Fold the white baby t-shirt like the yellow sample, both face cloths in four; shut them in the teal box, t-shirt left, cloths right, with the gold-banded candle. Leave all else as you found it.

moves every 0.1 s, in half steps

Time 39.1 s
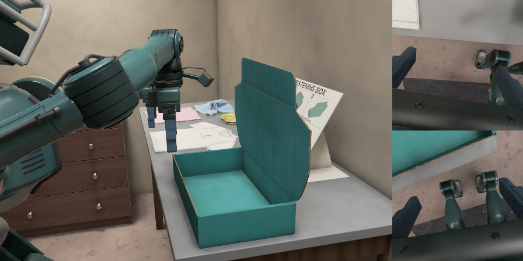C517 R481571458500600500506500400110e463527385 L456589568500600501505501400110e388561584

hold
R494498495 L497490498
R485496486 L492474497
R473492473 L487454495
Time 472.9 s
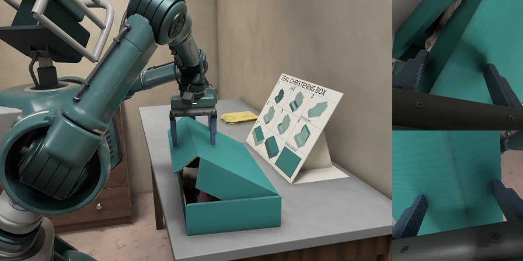C517 R493585491498600500401498489090e481501423 L499591537505591458565465433078e429562586

Le509540495
L501500498499500502529e513538493
L500494503e509526495
L499484507
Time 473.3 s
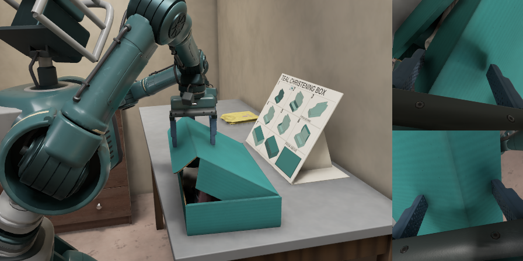C517 R492585491498600499401498489090e481501423 L499591537505591458566465433092e431569585

L504472511
L510466510502502501500
L521466509504508501500
L531468509506512502500
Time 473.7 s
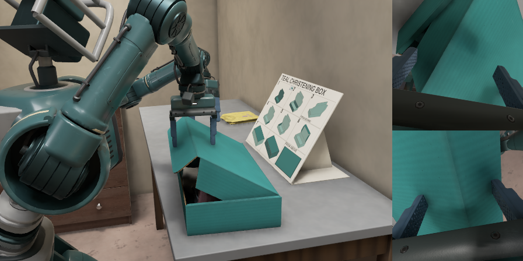C517 R492585491498600500401498489090e481501423 L501584540504591459564466431107e435567584

L538474510508514503500e552478480
L539480508508514503500
L539488505508514503500
L536498503508514503500
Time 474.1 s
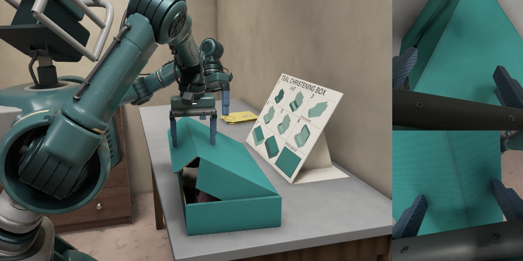C517 R492585491498600500401498489090e481501423 L508580541498593463558471424107e446563579

L535506497508514503500
L536508490508514503500
L539510482509514502500
L540512478509514502500
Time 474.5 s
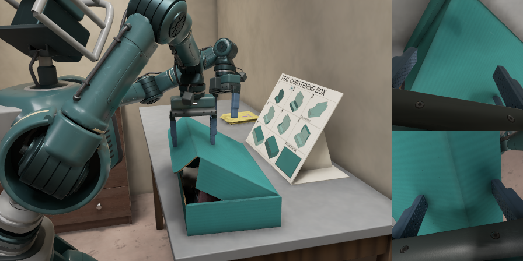C517 R492585491498600500401498489090e481501423 L516581540491595469550477417107e456562573

L538514474508514503500
L536516470508514503500
L535516469509514502500
L533516468509514502500
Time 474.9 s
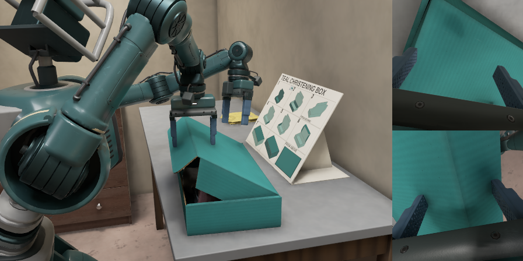C517 R492585491498600500401498489090e481501423 L524584534486596475541483411107e465560565

L530516468506512502500
L527516468506512502500
L526514467506512502500
L524514466506512502500
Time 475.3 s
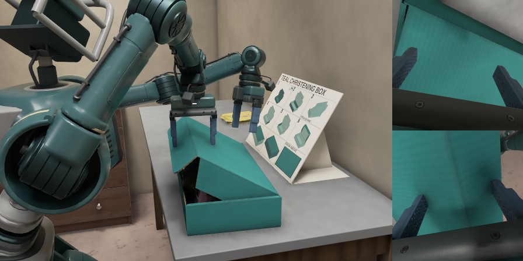C517 R492585491498600499401498489090e481501423 L530587527482597481533488407107e472559556

L521516463506510502500
L521516463506508502500
L521514460504508501500
L522514459504510501500
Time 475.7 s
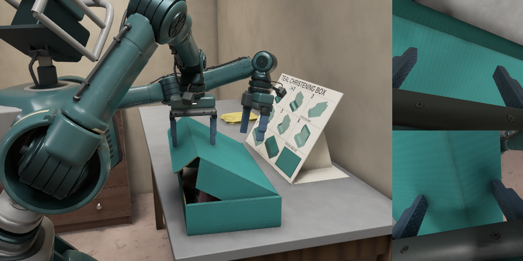C517 R492585491498600500401498489090e481501423 L535591520479597486527492404107e478558548

L521514458504510501500
L521516458506510502500
L519518459506510502500
L518518461506510502500
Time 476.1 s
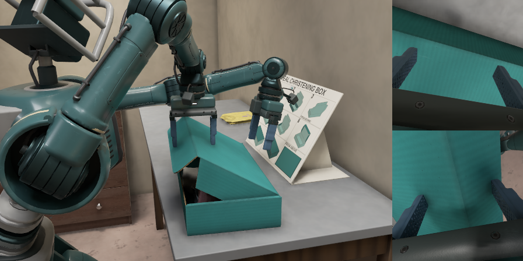C517 R492585491498600500401498489090e481501423 L539594511477597491520496402107e482558537

L514520466504508501500
L512522469504508501500
L509524472504508501500
L507526475504508501500
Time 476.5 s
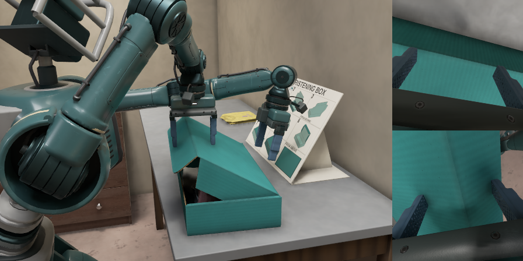C517 R492585491498600499401498489090e481501423 L542598505475597495515499401107e485558527

L503534480
L500542480
L498544483
L493542487
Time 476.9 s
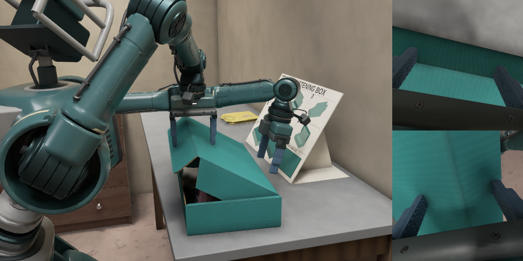C517 R492585491498600500401498489090e481501423 L542606500475597497512500401107e485562525

L488530493
L484518498
L488508499
hold
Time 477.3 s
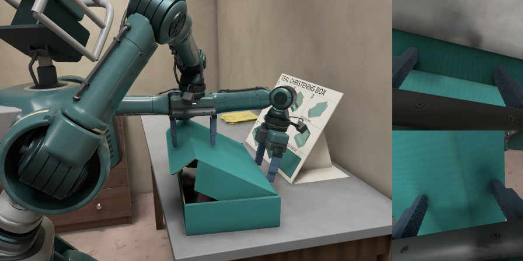C517 R492585491498600500401498489090e481501423 L540610499475597497512500401107e484566528

hold
L497500500
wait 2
Le499488504
Le499476507
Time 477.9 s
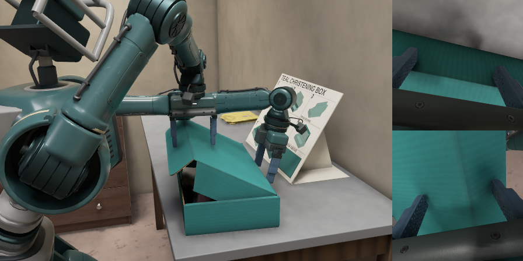C517 R492585491498600499401498489090e481500423 L539611499475597497512500401107e484565529

Le499468507
Le500464500
Re500500500 L502498501e500466500
Le497462500
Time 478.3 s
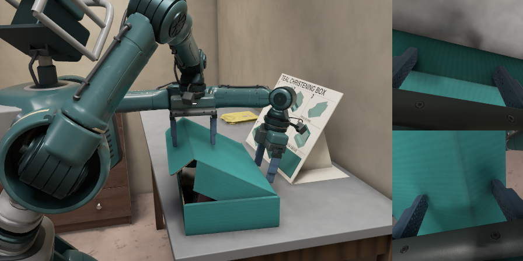C517 R492585491498600499401498489090e481500423 L539611499474597497512500401107e484559530

Le501462496
hold
Le501484496
hold
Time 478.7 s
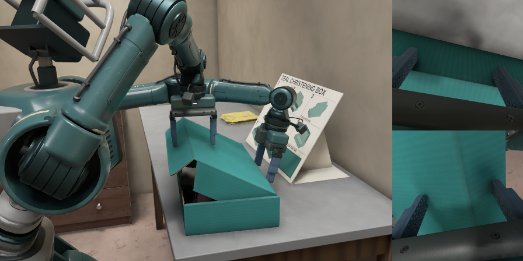C517 R492585491498600499401498489090e481501423 L539611499474597497512500401107e484554529

hold
hold
hold
R500502497
R496502492
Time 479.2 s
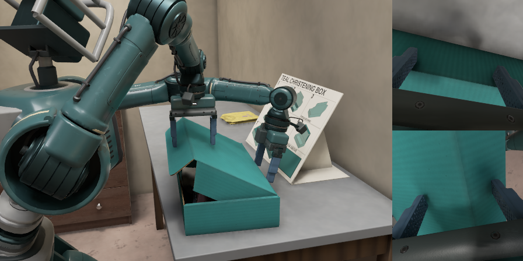C517 R492585491498600500401498489090e481501423 L539611499474597497512500401107e484553529

R496502489
R494502488
R496502489501502498500
R497502488
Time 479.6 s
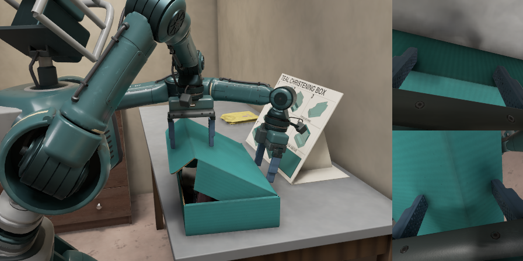C517 R491585489498600500401499490090e481500421 L539611499474597497512500401107e484553529

R500504487500500497500
R501504488
R501506488498500496500e490492497
R503506490499500494500e487490497
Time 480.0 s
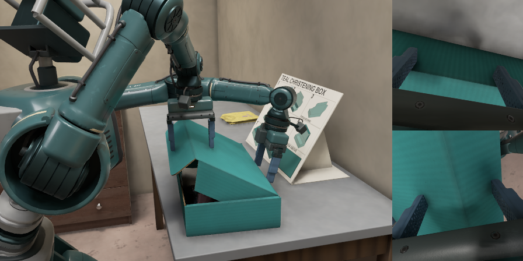C517 R491586487500600500401500489090e480498420 L539611499474597497512500401107e484553529

R505508494501500493500e488492503
R507510498501500493500
R510510500501500493500
R510510500501500493500
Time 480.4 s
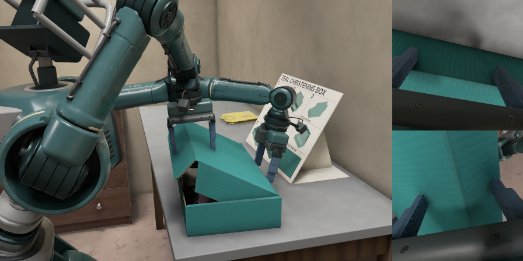C517 R493588486506600501401506490090e478497420 L539611499474597497512500401107e484553529

R510510500501500493500
R510510500
R512510501501498496500
R512510501501498496500
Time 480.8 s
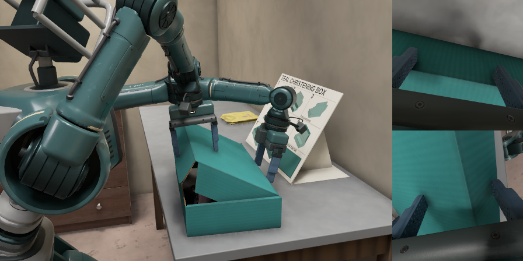C517 R494589486508600501401508489090e477497421 L539611499474597497512500401107e484553529

R512512501
R512510501500500497500
R512510501
R510510500
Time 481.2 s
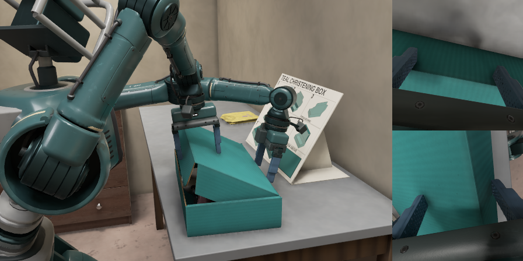C517 R496591486509600501401509489091e478498422 L539611499475597497512500401107e484553529

R510508500
R509508502
hold
R504502501500500497500
